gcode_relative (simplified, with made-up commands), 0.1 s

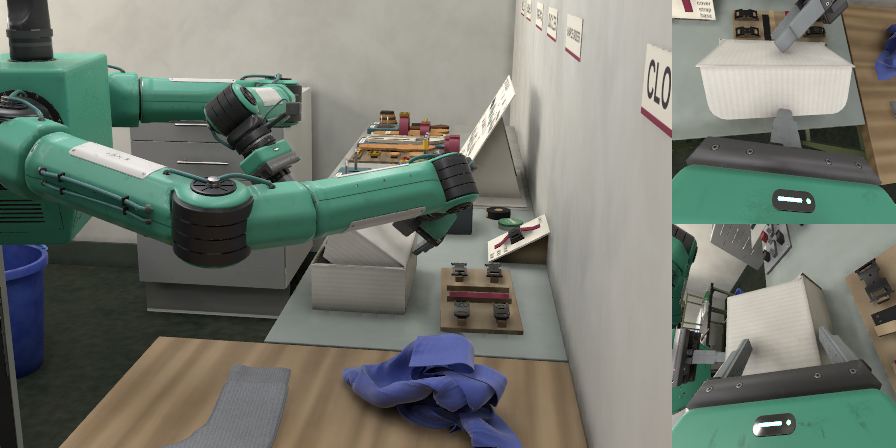R 672 -141 114, -29 79 -54, 75 -16 -64, 100. L 519 -101 140, 59 -27 -76, -41 -91 0, 0. Base. Camera 512 -1534 513, 4 96 -27, 100 -4 0

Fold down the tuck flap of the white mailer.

T1 G91 G1 X0.3 Y0.2 Z-0.3 A0.0 B0.0 C0.0 S99.6
T2 G91 G1 X6.1 Y-0.6 Z-6.7 A0.0 B0.0 C0.0 S2.9
